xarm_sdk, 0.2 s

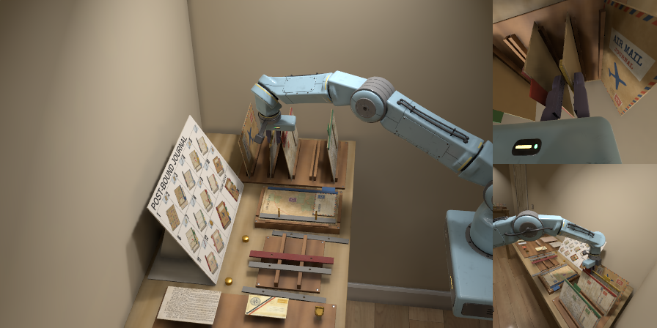R 707 -302 134, 0 -17 -99, 100 0 0, 17. Base. Camera 455 1249 1240, 17 -78 -61, -98 -17 -5
arm.set_servo_cartesian([707.3, -302.3, 134.2, 179.8, 9.8, 89.9])
arm.set_gripper_position(199)
base.move(0.0, 0.0, 0.0)

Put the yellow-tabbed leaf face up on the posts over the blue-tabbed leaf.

arm.set_servo_cartesian([707.5, -302.3, 134.3, 179.8, 9.8, 89.9])
arm.set_gripper_position(0)
base.move(0.0, -0.2, 0.0)
